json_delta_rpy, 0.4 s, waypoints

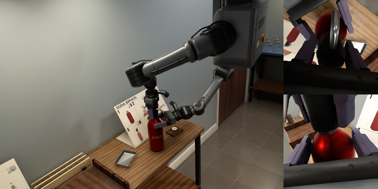R 422 175 979, 69 72 -8, 73 -69 0, 87. L 421 173 1033, 0 0 -100, -16 99 0, 60. Base. Camera -288 1211 1768, 54 -72 -43, -82 -56 -11

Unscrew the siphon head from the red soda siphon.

{"right": {"position": {"x": 1.0, "y": -0.4, "z": -0.6}, "rotation": {"roll": -0.1, "pitch": 0.8, "yaw": -0.6}, "grip": 0.82}, "left": {"position": {"x": 0.0, "y": 0.0, "z": 6.0}, "rotation": {"roll": 0.0, "pitch": -0.1, "yaw": -0.5}, "grip": 0.67}, "base": {"forward": 0.0, "left": -0.1, "turn_left": 0.0}}
